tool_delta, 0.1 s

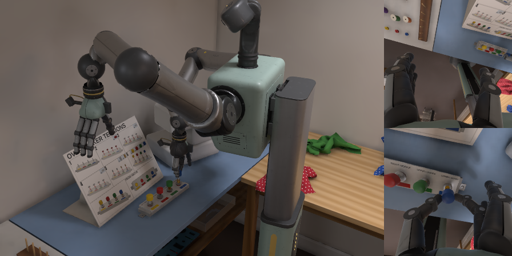R -38 958 1592, -1 100 0, 30 0 95, 21, tips 0 -20 145, 23 78 145, 0 19 146, -23 79 145. L -277 619 1202, 0 100 0, 40 0 92, 126, tips 0 76 145, 23 -74 147, 0 -74 147, -23 -74 147. Base. Camera 1047, 1 43 90, 100 -2 0

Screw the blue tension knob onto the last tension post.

R501498503500500500485t500509497i500500500m500487496r500500500 L500500500500500500500
